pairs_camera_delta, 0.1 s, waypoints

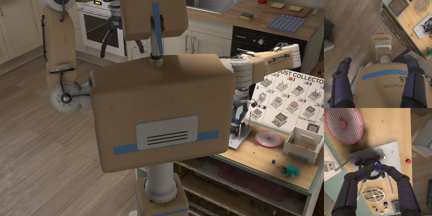R 359 57 1718, 2 83 55, -78 36 -51, 9, tips 0 -13 146, 0 12 146. L -147 -208 1356, 2 83 56, 97 -14 18, 126, tips 0 75 146, 0 -74 147. Base. Camera 1148, -2 -83 -56

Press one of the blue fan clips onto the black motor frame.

R: position x=+1 y=+14 z=+9 rotation rx=+0.4 ry=-0.1 rz=+0.0 grip=-9 thumb thumb_x=+0 thumb_y=+5 thumb_z=-2 index index_x=+0 index_y=-8 index_z=-3 | L: position x=+0 y=+0 z=+0 | base forward=+0 left=+0 turn_left=+0.0
